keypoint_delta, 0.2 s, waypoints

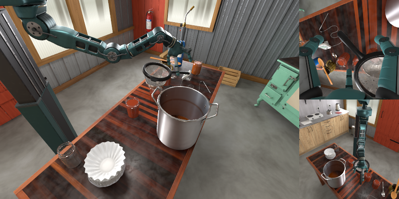R 192 432 821, 33 94 9, -90 34 -27, 140, tips 0 -78 152, 68 39 153, -68 39 153. Camera 708, 1 66 75, 100 -1 0

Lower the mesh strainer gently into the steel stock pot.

R509517501504499502496502499t500500501i500501500m500501500
